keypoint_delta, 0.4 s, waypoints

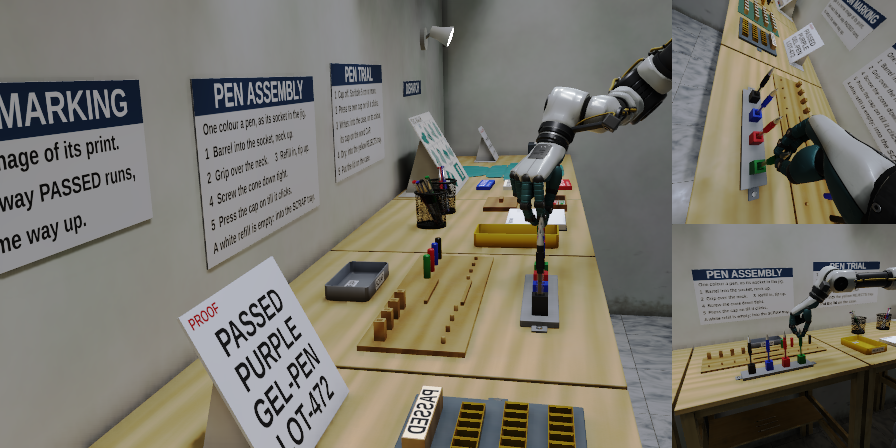R 368 265 1270, 0 100 0, -75 0 -66, 1, tips 15 40 124, 24 56 125, 6 57 125, -10 41 58, -21 40 53. Base. Camera 394, -1 20 98, 100 5 0

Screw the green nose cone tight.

R500500500500500484499500516t502510497i499496499m500496498r500500500l500500499 B500500500
